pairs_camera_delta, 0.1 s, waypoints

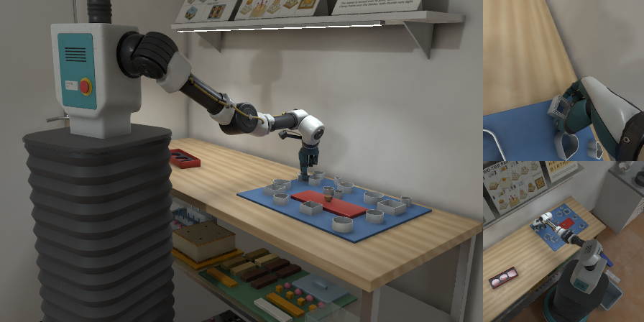R 237 51 1725, -1 97 24, 7 -24 97, 30, tips 14 16 124, 15 77 125, 6 45 66, -10 42 59, -21 41 53. Base. Camera 500, 1 -97 -25

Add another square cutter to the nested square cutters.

position x=+0 y=+0 z=+0 rotation rx=-0.1 ry=+0.4 rz=+0.5 grip=+1 thumb thumb_x=+0 thumb_y=-1 thumb_z=+0 index index_x=+0 index_y=+1 index_z=+0 middle middle_x=+0 middle_y=-1 middle_z=+5 ring ring_x=+0 ring_y=-1 ring_z=+4 little little_x=+0 little_y=+0 little_z=+1
